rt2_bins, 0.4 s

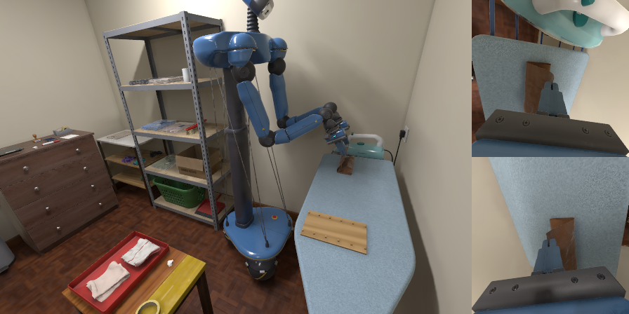R 541 -8 994, 49 2 -87, -87 -2 -49, 2. L 538 157 994, 49 1 -87, 87 2 49, 2. Base. Camera 617 -1171 1476, -50 76 -41, 85 52 -8

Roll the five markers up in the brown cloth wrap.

0 157 128 124 126 159 128 254 157 128 125 128 157 127 255 128 128 128
